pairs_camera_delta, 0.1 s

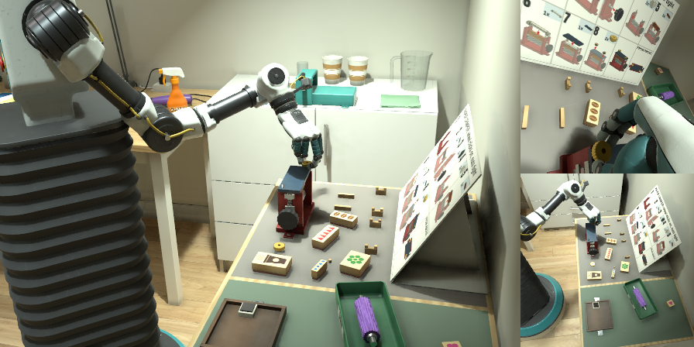R 119 -30 1473, 4 90 43, 65 30 -69, 21, tips 14 28 124, 23 64 126, 7 64 125, -10 42 58, -22 41 52. Base. Camera 728, -4 -91 -42

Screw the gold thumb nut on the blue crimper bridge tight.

position x=+1 y=+0 z=+0 rotation rx=+0.5 ry=+25.3 rz=+11.9 grip=-15 thumb thumb_x=+3 thumb_y=+5 thumb_z=-1 index index_x=+0 index_y=-3 index_z=-1 middle middle_x=+0 middle_y=+0 middle_z=+0 ring ring_x=+0 ring_y=-1 ring_z=+2 little little_x=+1 little_y=-1 little_z=+2 | base forward=+0 left=+0 turn_left=+0.0
